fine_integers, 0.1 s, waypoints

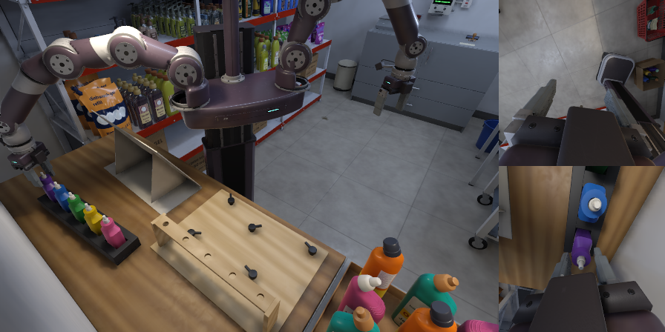R -11 -709 135, 0 1 -100, 84 -54 0, 46. L 238 498 296, 0 0 -100, 0 -100 0, 94. Base. Camera 889 -309 762, -72 29 -64, 36 93 1
-1115,-70922,13476,-27490,-15081,-21,4552,23787,49772,29553,31413,-1,-10,9400,0,0,0

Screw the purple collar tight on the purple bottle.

-1037,-70936,13492,-26073,-17386,-22,4552,23787,49787,29546,31405,0,-13,9400,-13,-8,0
